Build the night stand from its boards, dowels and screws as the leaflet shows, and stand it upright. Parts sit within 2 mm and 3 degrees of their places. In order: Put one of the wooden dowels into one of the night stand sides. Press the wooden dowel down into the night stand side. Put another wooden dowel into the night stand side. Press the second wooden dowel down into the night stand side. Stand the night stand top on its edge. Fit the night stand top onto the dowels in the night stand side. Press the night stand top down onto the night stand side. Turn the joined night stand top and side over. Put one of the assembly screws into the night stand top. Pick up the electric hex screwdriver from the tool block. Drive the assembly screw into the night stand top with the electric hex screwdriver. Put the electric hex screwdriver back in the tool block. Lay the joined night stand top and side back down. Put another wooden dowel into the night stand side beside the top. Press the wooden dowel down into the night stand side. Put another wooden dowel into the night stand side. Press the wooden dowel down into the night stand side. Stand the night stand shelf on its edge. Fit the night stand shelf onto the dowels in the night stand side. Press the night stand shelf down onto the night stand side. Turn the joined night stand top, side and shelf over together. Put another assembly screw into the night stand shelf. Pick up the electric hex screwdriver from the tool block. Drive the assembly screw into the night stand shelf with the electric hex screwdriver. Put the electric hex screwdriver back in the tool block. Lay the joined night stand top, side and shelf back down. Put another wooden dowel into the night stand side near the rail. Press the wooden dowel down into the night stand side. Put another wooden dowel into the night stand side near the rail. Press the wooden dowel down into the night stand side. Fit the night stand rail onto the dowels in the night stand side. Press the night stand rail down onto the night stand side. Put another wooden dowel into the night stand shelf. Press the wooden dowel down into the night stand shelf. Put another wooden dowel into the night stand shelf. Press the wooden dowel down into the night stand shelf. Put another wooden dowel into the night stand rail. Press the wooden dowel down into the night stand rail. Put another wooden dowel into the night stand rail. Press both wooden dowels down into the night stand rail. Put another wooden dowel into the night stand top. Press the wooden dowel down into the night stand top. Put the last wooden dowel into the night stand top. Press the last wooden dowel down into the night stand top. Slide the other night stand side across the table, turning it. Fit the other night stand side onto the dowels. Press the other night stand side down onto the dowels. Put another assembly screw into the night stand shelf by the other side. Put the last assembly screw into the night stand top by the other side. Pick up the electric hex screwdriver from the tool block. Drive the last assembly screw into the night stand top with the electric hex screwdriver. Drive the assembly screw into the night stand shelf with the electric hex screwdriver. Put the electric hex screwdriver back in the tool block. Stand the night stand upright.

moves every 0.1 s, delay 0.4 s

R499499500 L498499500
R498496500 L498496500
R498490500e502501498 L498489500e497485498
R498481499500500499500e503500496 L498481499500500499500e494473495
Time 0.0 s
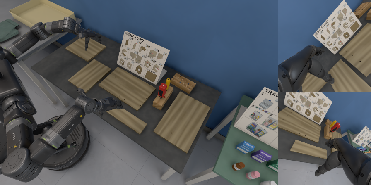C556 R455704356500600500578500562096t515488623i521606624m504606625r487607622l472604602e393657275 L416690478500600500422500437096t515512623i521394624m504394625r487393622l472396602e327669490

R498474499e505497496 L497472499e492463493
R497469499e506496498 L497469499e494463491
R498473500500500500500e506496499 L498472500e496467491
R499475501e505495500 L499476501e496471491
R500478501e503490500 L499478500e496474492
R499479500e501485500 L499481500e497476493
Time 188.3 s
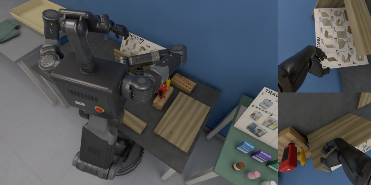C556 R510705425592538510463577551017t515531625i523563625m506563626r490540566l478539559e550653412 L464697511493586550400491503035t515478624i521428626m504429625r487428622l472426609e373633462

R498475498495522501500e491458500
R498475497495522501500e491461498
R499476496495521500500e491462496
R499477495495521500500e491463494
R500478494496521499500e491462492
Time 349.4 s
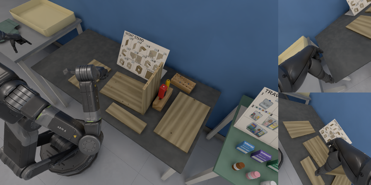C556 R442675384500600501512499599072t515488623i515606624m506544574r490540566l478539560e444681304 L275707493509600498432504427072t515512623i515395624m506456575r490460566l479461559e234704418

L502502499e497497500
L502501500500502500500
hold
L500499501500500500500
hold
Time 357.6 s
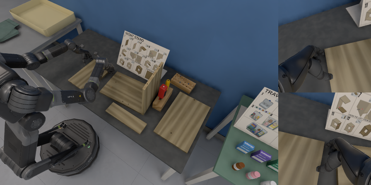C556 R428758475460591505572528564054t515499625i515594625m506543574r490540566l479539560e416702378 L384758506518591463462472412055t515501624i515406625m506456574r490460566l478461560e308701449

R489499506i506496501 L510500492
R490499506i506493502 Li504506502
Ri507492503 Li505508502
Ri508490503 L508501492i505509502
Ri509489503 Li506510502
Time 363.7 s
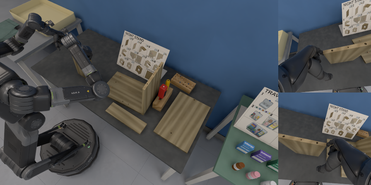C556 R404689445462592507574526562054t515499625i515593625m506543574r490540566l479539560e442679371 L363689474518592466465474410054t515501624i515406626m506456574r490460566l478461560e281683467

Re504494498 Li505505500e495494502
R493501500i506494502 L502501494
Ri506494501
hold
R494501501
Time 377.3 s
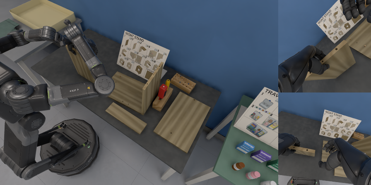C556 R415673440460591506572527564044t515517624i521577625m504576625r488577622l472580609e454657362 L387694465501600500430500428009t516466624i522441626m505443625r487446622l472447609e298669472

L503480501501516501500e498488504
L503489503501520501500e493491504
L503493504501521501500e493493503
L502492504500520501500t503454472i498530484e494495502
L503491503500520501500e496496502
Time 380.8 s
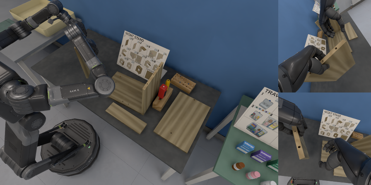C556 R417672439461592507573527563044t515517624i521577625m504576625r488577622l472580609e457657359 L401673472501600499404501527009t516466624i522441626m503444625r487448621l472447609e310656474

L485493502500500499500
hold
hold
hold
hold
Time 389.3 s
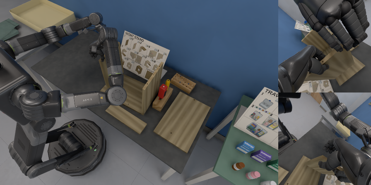C556 R436672426500600500414500550044t515517624i521577625m504576625r488577622l472580609e467664353 L450684451499600497424501566009t515467624i520442626m503444625r487447621l472447609e360656461

hold
hold
hold
L498499500499500500500
L498501500
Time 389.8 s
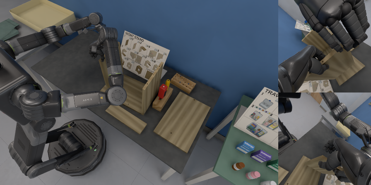C556 R436672426500600500414500550044t515517624i521577625m504576625r488577622l472580609e467664353 L450684451499600497424501565009t515467624i520442626m503444625r487447621l472447609e360656462

L498502500
L499502499
L498502499
L498505500
L498506501500499501500
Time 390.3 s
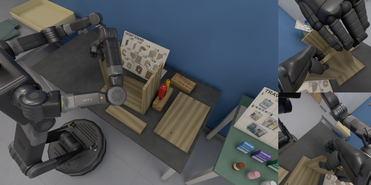C556 R436672426500600500414500550044t515517624i521577625m504576625r488577622l472580609e467664353 L450684451498600496424501565009t515467624i520442626m503444625r487447621l472447609e360657462

L499507502
hold
L499507503
hold
hold
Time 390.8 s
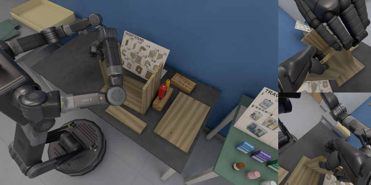C556 R435672426500600500414500550044t515517624i521577625m504576625r488577622l472580609e467664353 L450685450499600496424502565009t515467624i520442626m503444625r487447621l472447609e360658461

L498506503
L498504503
L498502503
L498501503
L498499502
L498498501
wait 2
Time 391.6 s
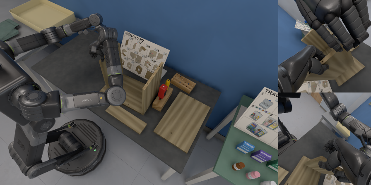C556 R436672426500600500414500550044t515517624i521577625m504576625r488577622l472580609e467664353 L450685450498600496424501565009t515467624i520442626m503444625r487447621l472447609e361657461

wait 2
L498498500
L498497500
hold
L499496500
L499495500501500499500
hold
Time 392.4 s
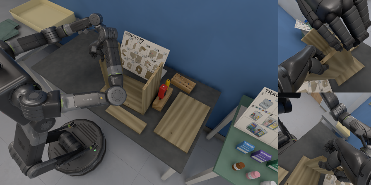C556 R436672426500600500414500550044t515517624i521577625m504576625r488577622l472580609e467664353 L450685451498600496423501564009t515467624i520442626m503444625r487447621l472447609e361657461

L498495499
hold
L498495499
Li499532482m502512494r502508496
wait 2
Lm501511495r501508496
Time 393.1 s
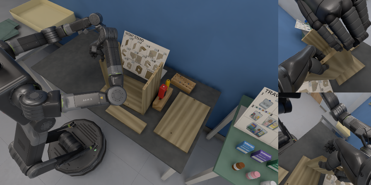C556 R436672426500600500414500550044t515517624i521577625m504576625r488577622l472580609e467664353 L450685451499600497423501564009t515467624i520442626m503444625r487447621l472447609e360657462

L498498500
L498500500
L498503500
L498503499
L498504499
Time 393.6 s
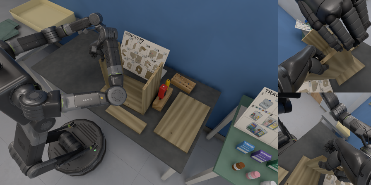C556 R436672426500600500414500550044t515517624i521577625m504576625r488577622l472580609e467664353 L450684451499600497423501564009t515467624i520442626m505444625r488446621l472447609e360657461

L498505499t502455474m500510495r501508496l501502499
L498506500
L498506499
hold
hold
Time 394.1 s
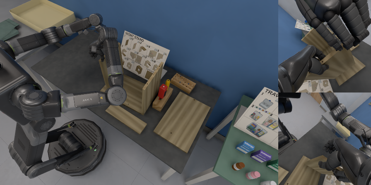C556 R435672426500600500414500550044t515517624i521577625m504576625r488577622l472580609e467664353 L450685451499600497423501564010t514467624i520442626m505444625r488446621l472447609e360658461

L497504499
L497502499t503454475r501507497
L498500499
L498498498
L498497498
L498496499
L498496500t504454474
hold
L498496499
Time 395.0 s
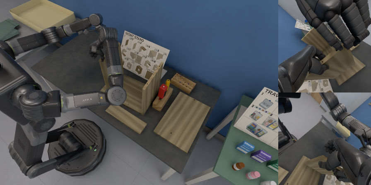C556 R436672426500600500414500550044t515517624i521577625m504576625r488577622l472580609e467664353 L450685451499600497423501564010t514468624i520443626m506444625r488446621l472448609e360657461

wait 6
Lt505454474m499510495l500501500
hold
hold
hold
L498495499500499500500t505454474m501511494l499500500
L498494499e498496501
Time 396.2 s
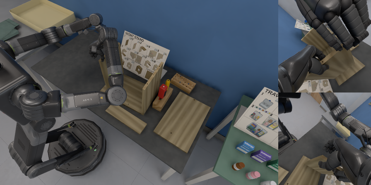C556 R436672426500600500414500550044t515517624i521577625m504576625r488577622l472580609e467664353 L450685451498600497423501564010t514468624i520443626m505444625r488446621l472448609e360657461

Le499495501
L498494500500499500500
L498494500t506454474m499510495l501500500
L498494500
L498495499500499499500
L498495499
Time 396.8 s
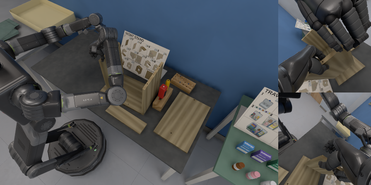C556 R436672426500600500414500550044t515517624i521577625m504576625r488577622l472580609e467664353 L450685451498600497423501564010t514468624i520443626m506444625r488446621l471448609e360657462

hold
hold
hold
hold
hold
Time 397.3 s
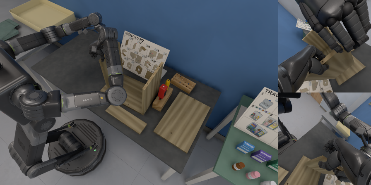C556 R436672426500600500414500550044t515517624i521577625m504576625r488577622l472580609e467664353 L450684451499600497422501562010t515468625i520442626m504444625r488446621l472448609e359657462

hold
L498496500
hold
hold
L497496500
hold
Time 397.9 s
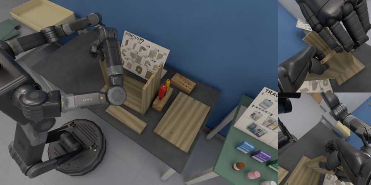C556 R436672426500600500414500550044t515517624i521577625m504576625r488577622l472580609e467664353 L450684451499600497422501562010t515468625i520443626m504444625r488446621l472448609e359657462

L497496500500501501500
hold
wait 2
L498496500
Lt506454474m501511494r500506497l501501500
hold
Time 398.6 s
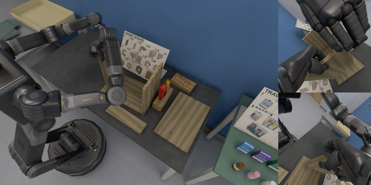C556 R436672426500600500414500550044t515517624i521577625m504576625r488577622l472580609e467664353 L449684451498600497422500563010t515468625i520443626m504444625r488446621l472448609e360656462

hold
hold
hold
hold
hold
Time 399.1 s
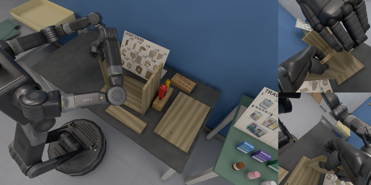C556 R436672426500600500414500550044t515517624i521577625m504576625r488577622l472580609e467664353 L449683451498600497422500563010t515468625i520443626m505444625r487447621l473448609e360656462

hold
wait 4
L499497499
hold
hold
L498497500
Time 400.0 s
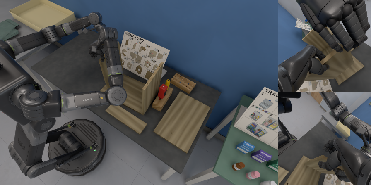C556 R436672426500600500414500550044t515517624i521577625m504576625r488577622l472580609e467664353 L449683451498600497422500563010t515468625i520443626m506444625r487447621l473448609e360656462

hold
L498497500
hold
hold
hold
hold
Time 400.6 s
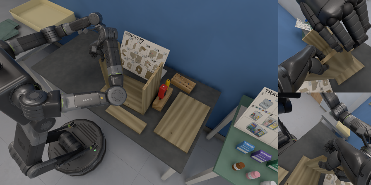C556 R436672426500600500414500550044t515517624i521577625m504576625r488577622l472580609e467664353 L450684451498600497422500563010t515468625i520443626m506444625r487447621l473448609e360656462

hold
L498496499499501500500
hold
hold
hold
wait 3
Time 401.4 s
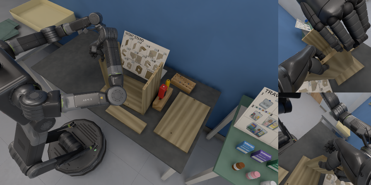C556 R436672426500600500414500550044t515517624i521577625m504576625r488577622l472580609e467664353 L450684451498600496423501564010t515468625i520443626m506444625r487447621l473448609e360656462

hold
hold
hold
Lt507454474m499511495r501505498l500499500
hold
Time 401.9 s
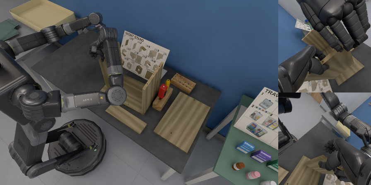C556 R436672426500600500414500550044t515517624i521577625m504576625r488577622l472580609e467664353 L450684451498600496423501564010t515468625i520443626m506444625r487447621l473448609e360656462

hold
L498498500l500501499
L498500500
L498502500
L498502499
L498503499
L498503499
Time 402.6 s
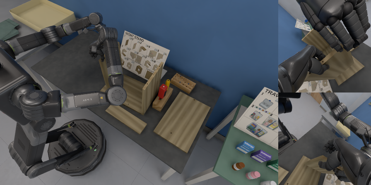C556 R436672426500600500414500550044t515517624i521577625m504576625r488577622l472580609e467664353 L450684451498600496423501564009t515468625i520442626m504444625r487447621l473448609e360656462

L498503500
L498504500
hold
hold
hold
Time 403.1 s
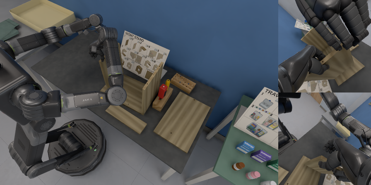C556 R436672426500600500414500550044t515517624i521577625m504576625r488577622l472580609e467664353 L450686451498600496423501564009t515468625i520443626m504444625r487447621l473449608e360657462

L498505501t502474491i500517493m501505498r501502499
Lt499500500i500501500m500501500r500501500
Lt500501500i499499500m500499500r500499500l500499500
Lt500501500i499498500m500498500r500498500l500498500
L498502500500500500500t500501499i500498499m500498499r500497500l500497500
Lt500502499i500498499m500497499r500497500l500496500
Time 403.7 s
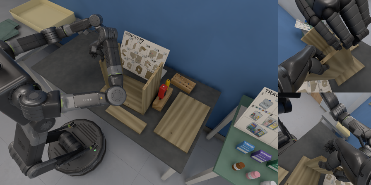C556 R436672426500600500414500550044t515517624i521577625m504576625r488577622l472580609e467664353 L450687451498600496423501564010t515468625i521442626m504444625r488447621l473449608e360658462

Lt500506500i500492500m500491500r500489500l498488501
Lt500509500i500486499m500486500r500489500l499482501
Lt500512500i501484499m500484500r500486500l499483501
Lt500508500i501491500m500490500r500487500l500487500
Ll501492500
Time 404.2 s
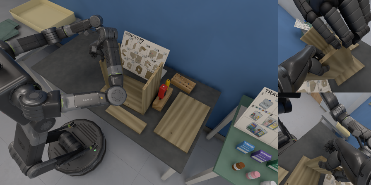C556 R436672426500600500414500550044t515517624i521577625m504576625r488577622l472580609e467664353 L450688451498600496423501564018t515472624i520438625m504440625r487443621l473444608e360658462

hold
hold
Ll500499500
hold
hold
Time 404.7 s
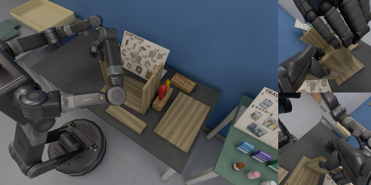C556 R436672426500600500414500550044t515517624i521577625m504576625r488577622l472580609e467664353 L450688451498600496423501564046t515484624i521423625m504424625r487423621l472422610e360658462

R499503500 L500499503500498500500
R499509500 L502499507501496500500
R498515500 L505499512502494499500
R498519500 L507499514502493499500
R499522500e499509493 L508500516502492499500
R500523501e499509493 L508501515502493499500
R502522505 L506506513502494499500
R503522509 L504511511501495499500
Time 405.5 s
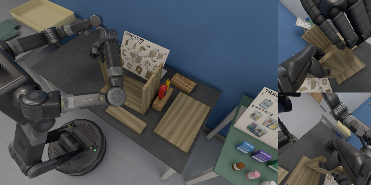C556 R436675426500600500414500550044t515517624i521577625m504576625r488577622l472580609e467666352 L451688454498600497420500560046t515484625i521423625m504424625r487423621l473421610e360658461

R505521513 L502516507
R506520514 L500517503500498500500
R505522511 L499518500
R503522507 L498517499
R501520503 L498515499
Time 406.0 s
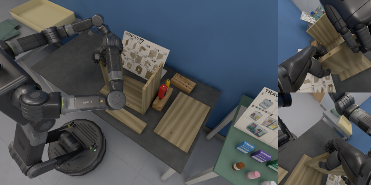C556 R437686428500600500414500550044t515517624i521577625m504576625r488577622l472580609e466671350 L455690460499600499414500551046t515484625i521423625m504424625r487423621l473421610e362657460

R500515501 L498511499
R498511500 L499509500
R498510500 L498510500
R499510500 L498512500500500500500
R500511500 L497515501
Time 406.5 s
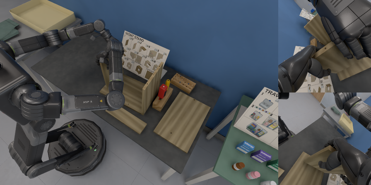C556 R439697433500600500414500550044t515517624i521577625m504576625r488577622l472580609e464675352 L455699461499600499413500550046t515484625i521423625m504424625r487423621l473421610e361661459

R500513500 L497517501
R500516499 L496520501
R501521499 L496526502
R501526499 L496531503
R502529499 L495535503
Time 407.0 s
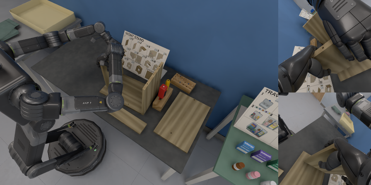C556 R439701433500600501413500550044t515517624i521577625m504576625r488577622l472580609e463677351 L456702461501600501414500550046t515484625i521423625m504424625r487423621l472421610e362662458

R504530498 L494537504
R505528498 L494535504
hold
R504502503500500500500 L504503503500500500500
hold
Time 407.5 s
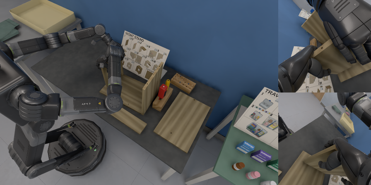C556 R438705433501600503413500550044t515517624i521577625m504576625r488577622l472580609e462679351 L456705460502600502414501550046t515484625i521423625m504424625r487423621l472421610e363664457

L503503503499500499500
R500503499499500502500
hold
Lt500499500
R501503499
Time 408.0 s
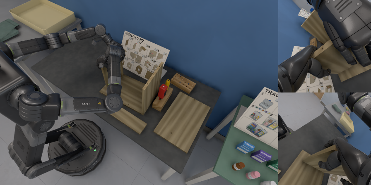C556 R439705435503600504414501550044t515517624i521577625m504576625r488577622l472580609e462679351 L458705461502600503414500550046t515484625i521423625m504424625r487423621l472421610e363664456

hold
hold
Lt499500500
R501500499t500496500i500504500m500504500r500504500l500504500 L498500501t499504500i500497500m500496500r500496500l500496500
R501490498t500494500i500506500m500506500r500505500l500505500 L497492501498500501500t499507499i500495500m500494500r500494500l500494500
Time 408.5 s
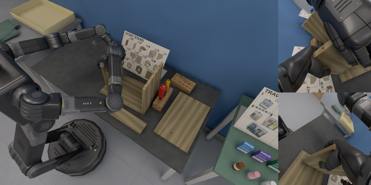C556 R438705435502600503414500550044t515517624i521577625m504576625r488577622l472580609e462679351 L458705461503600503414501550045t515483625i521423625m504424625r487423621l473421610e363664457

R501476497499500502500i500505500 L496480501t500507499
R500459497498500502500 L495465500498500501500t501503500
R499448496 L494454499
R499443494498500501500 L493451500498499501500
R501447488499500499500 L491453499499500500500t500499500
R507459474501501492500 L485459497502502498500e489484513
R514471461505502486500 L477467494506504496500
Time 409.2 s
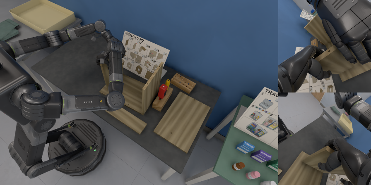C556 R439695434500600501414500550055t515512624i521582625m504582625r488582622l472584609e463676352 L457697461501600501414500550057t515490624i521418625m504418625r487417621l472415610e363661458

R520482453508503483500 L470478490510505494500
R525487451510502482500 L466486487512507492500
R528491450511501483500e509492435 L465490487514507491500
R530492450513501484500 L465490488514507491500
R531495448514501485500 L466491488513507491500
